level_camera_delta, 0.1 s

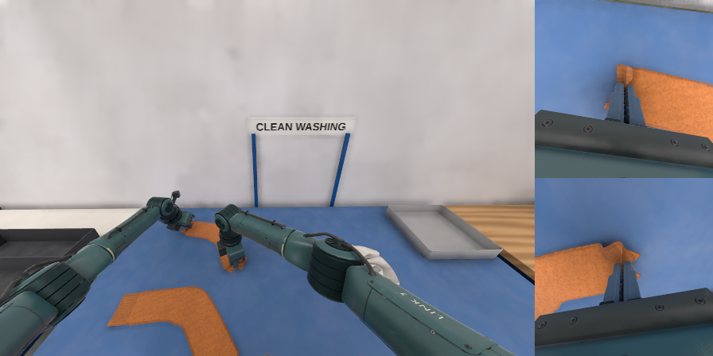R -111 559 383, -1 100 0, 43 1 -90, 2. L -337 556 557, 7 88 47, 99 1 -15, 4. Base. Head 0 30. Camera 1373, 0 50 87, 100 0 0

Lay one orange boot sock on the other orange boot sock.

R501504500500500500498 L501506499499500499503 B500500500 E500501
